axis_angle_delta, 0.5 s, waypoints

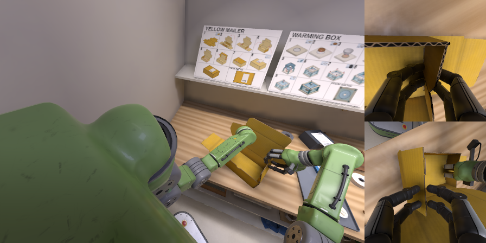R 605 30 152, -4 45 -89, -8 89 46, 12, tips 18 -17 143, 18 11 143, -18 11 143, -18 -16 143. L 560 230 17, 7 21 -97, -9 97 21, 0, tips 19 5 144, 18 -7 144, -18 -6 144, -18 6 145. Base. Head 54 46. Camera 77 63 745, 40 56 -72, 81 -58 0

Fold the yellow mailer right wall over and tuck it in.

right position: -0.4 4.6 -4.9; rotation: -1.00 -0.05 0.05 6.4; gripper: 3.3; thumb: 0.0 -0.8 0.3; index: 0.0 1.4 0.5; middle: 0.0 1.4 0.4; ring: 0.0 -1.6 0.7
left position: -0.1 0.0 -1.1; rotation: 0.86 0.36 0.36 0.2; thumb: 0.0 -2.7 -1.8; index: 0.0 3.8 -2.8; middle: 0.0 3.9 -2.9; ring: 0.0 -3.9 -3.0
base: 0.0 0.0 0.0
